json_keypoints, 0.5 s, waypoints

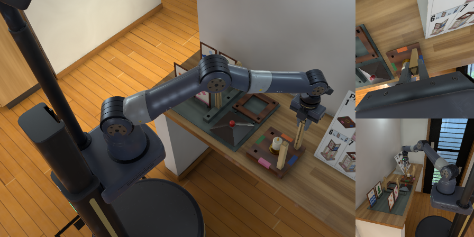R 579 -403 184, -1 0 -100, 7 -100 0, 19. Base. Camera -236 -778 1298, 36 52 -78, 73 -67 -11
{"arm": {"points": [579.9, -403.2, 304.0, 577.4, -383.4, 184.1, 580.0, -422.8, 184.0]}, "base": [0.0, 0.0, 0.000]}

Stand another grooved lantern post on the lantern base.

{"arm": {"points": [579.4, -403.3, 292.5, 577.0, -374.6, 172.7, 580.7, -430.9, 172.4]}, "base": [0.0, 0.1, 0.000]}
